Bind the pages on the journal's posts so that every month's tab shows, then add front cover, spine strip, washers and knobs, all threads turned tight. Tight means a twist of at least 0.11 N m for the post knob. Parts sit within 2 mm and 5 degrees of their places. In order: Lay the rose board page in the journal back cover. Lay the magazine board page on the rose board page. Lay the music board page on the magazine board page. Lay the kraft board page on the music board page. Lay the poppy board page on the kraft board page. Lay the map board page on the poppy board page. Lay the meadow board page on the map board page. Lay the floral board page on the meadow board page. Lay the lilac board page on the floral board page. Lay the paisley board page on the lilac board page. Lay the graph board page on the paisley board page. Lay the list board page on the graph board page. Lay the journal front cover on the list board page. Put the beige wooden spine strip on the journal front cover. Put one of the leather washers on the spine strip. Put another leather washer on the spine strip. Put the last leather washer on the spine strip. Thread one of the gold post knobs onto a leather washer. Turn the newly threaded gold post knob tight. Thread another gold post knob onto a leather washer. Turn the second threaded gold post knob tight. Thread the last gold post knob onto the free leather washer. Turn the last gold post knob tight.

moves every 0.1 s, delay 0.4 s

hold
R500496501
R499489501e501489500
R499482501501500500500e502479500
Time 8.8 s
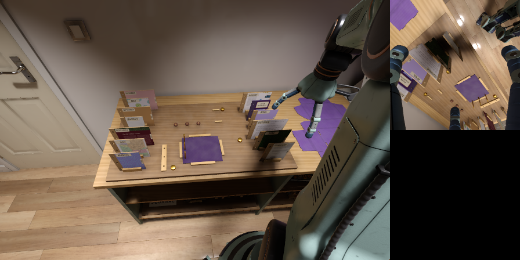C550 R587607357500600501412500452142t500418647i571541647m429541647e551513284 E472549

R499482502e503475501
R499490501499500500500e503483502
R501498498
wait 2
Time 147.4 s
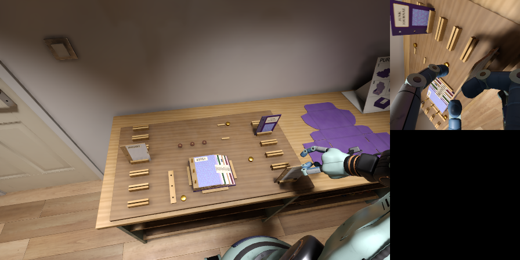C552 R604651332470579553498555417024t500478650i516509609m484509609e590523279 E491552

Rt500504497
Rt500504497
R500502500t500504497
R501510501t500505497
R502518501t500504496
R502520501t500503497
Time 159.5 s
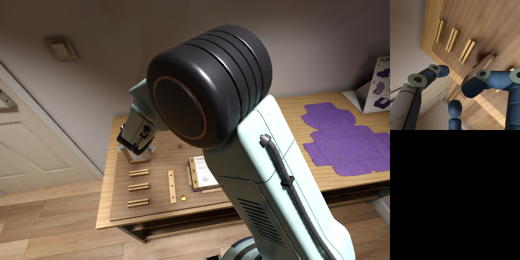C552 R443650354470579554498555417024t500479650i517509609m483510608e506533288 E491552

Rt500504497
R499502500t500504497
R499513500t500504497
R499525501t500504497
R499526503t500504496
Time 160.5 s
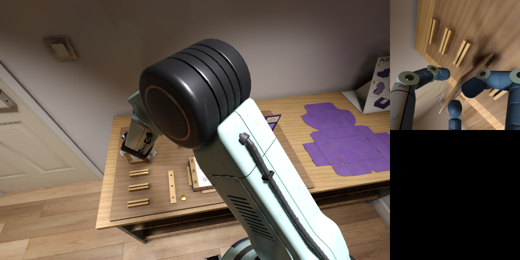C552 R442659355470579553498555417020t500483641i517509609m483510608e502538291 E491552

Rt500510501
Rt500519494
Rt500524486
Rt500524483
Rt500519484
R500500500t500520480
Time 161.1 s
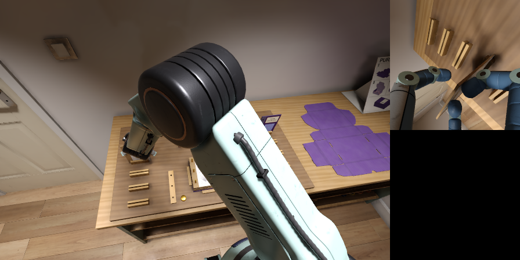C552 R442661356470579554498555417018t500487641i517509609m483510608e501540293 E491552

Rt500520480
Rt500520480i500498500
Rt500520479
hold
Rt500520479m500496500
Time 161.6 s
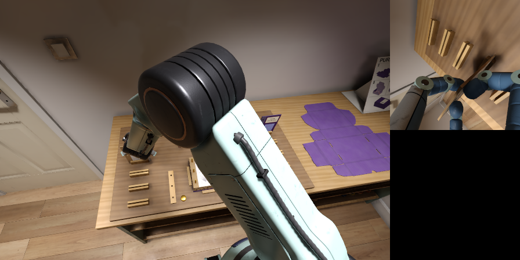C552 R442661356470579554498556417017t500509632i517512608m483512608e501540293 E491552

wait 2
R501497499505501501500
R501491500513503502500
R500486500516504502500
R500483500516505502500
R501482501515505502500
R502483501511505501500
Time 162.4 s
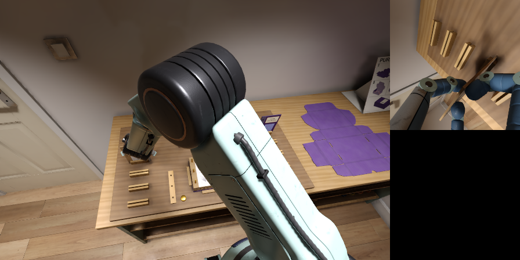C552 R442660356470576557497559420021t500512633i516514607m484514607e501540292 E491552

R505487500501505497500
R510491500490506494500
R515495499485505493500
R519499498483504493500
R524502497483504494500
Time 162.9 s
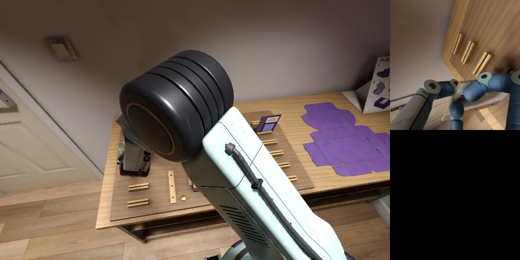C552 R443651358474556578488579439022t500518629i516512606m484512606e497540288 E491552

R527503497483504494500t500512483
R531506497483504495500
R534508497482504495500
R536509496482504495500
R536509496482504495500
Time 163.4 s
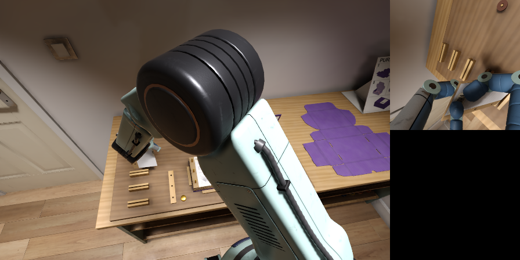C552 R452649357488576563491563423022t500518629i516512606m484511606e504533287 E491552

R535510496482503496500
R535510497482502497500
R535509498482502498500
R535510498481501498500
R533511498481501499500
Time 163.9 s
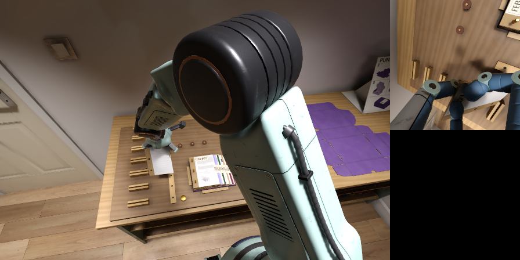C552 R471654354499593537489536407022t500518629i516512606m484511606e513531291 E491552

R533513498481501501500
R534514499481500502500
R534516500482500502500
R532518500482500503500
R530519500482500503500
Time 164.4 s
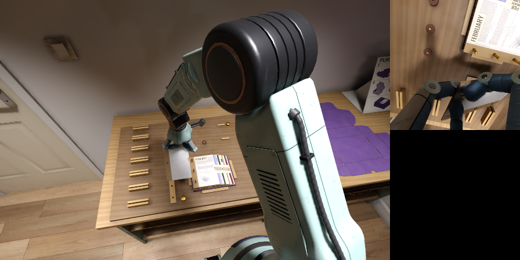C552 R489659352503600504487504401022t500518629i516512606m484511606e520534301 E491552

R526519500482500504500
R521520499484500504500
R513521500489500503500
R505519500494500501500
R501511499
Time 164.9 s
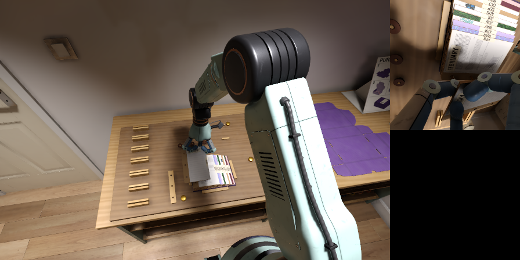C552 R507668351498595470488470406022t500518629i516512606m484511606e529545315 E491552

R500504500500500500500
R500500500
hold
R500498500
R499488500502500499500
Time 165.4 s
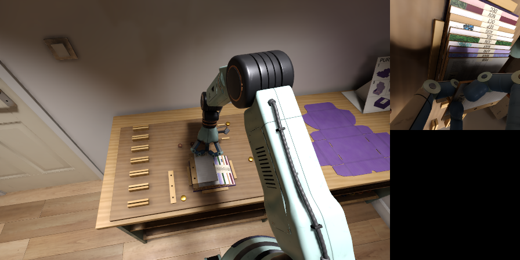C552 R513678351494588453489452413022t500518629i516512606m484511606e532558324 E491552

R497478500505500499500
R490476500510499497500
R483479500515499495500
R475481501518500495500
R472482501518500496500
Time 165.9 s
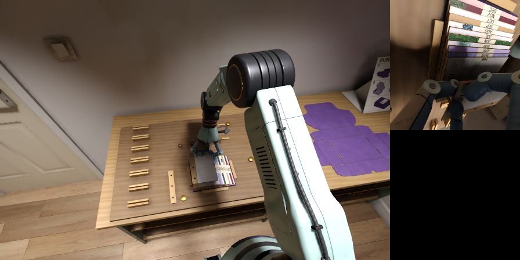C552 R513676351495589454489454412022t500518629i516512606m484511606e532556323 E491552

R470483501518499497500
R468484501518499497500
R467484500518499498500
R467485501519499499500
R467486501519499500500
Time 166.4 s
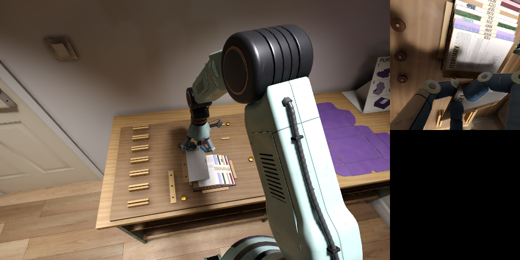C552 R503665352502598480487480403022t500518629i516512606m484511606e527540310 E491552

R466488501518498501500
R466488502518498501500
R465489502518498502500
R466489503518497503500
R466489503518496504500
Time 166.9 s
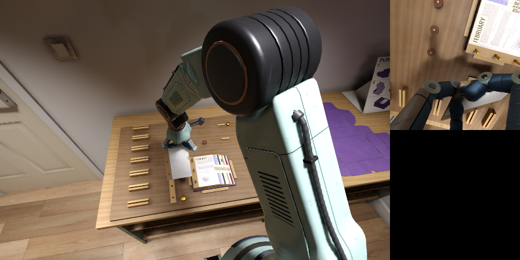C552 R486656353505599515489515402022t500518629i516512606m484511606e519531297 E491552

R467490503518496504500
R468491503518497505500
R470492503518497505500
R472493503518496505500
R476494503518495506500
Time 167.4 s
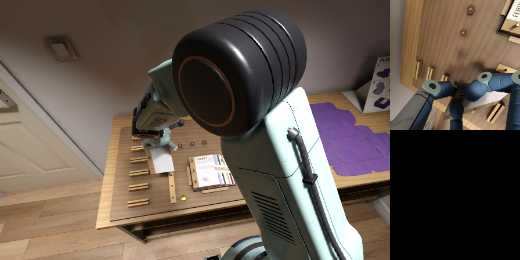C552 R467650355499589546492546412022t500518629i516512606m484511606e511530288 E491552

R479496502518495507500
R481497502517495507500
R485499502516495507500
R490500501516494508500
R493503500514494508500
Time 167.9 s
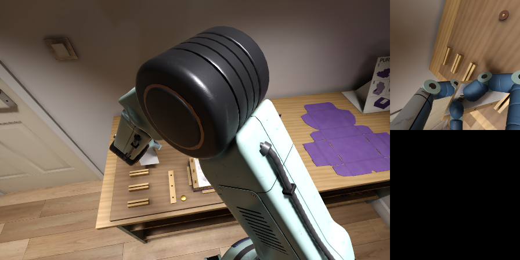C552 R451645357488569572493571430022t500518629i516512606m484511606e503533285 E491552

R497510500508496505500
R499516500503499502500
R500512500
hold
hold
